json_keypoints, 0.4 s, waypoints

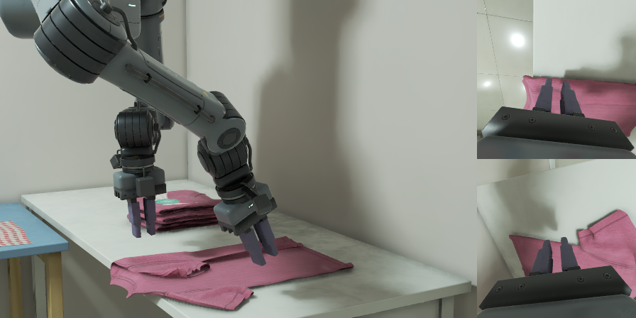R 403 -141 76, 28 32 -91, -60 -68 -42, 20. L 127 -2 71, 4 6 -100, 78 62 7, 20. Base. Camera 644 -1403 437, -22 96 -15, 98 22 0
{"right": {"points": [369.8, -179.2, 184.9, 415.1, -127.3, 84.6, 391.3, -154.4, 67.8]}, "left": {"points": [122.1, -8.5, 191.0, 142.9, 10.6, 72.7, 111.9, -14.0, 69.9]}, "base": [0.0, 0.0, 0.000]}

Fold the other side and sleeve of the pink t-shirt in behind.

{"right": {"points": [370.6, -179.6, 185.2, 415.9, -127.8, 84.9, 392.1, -155.0, 68.0]}, "left": {"points": [122.8, -9.1, 191.1, 143.6, 10.1, 72.8, 112.6, -14.6, 70.0]}, "base": [-0.5, 22.3, -0.082]}
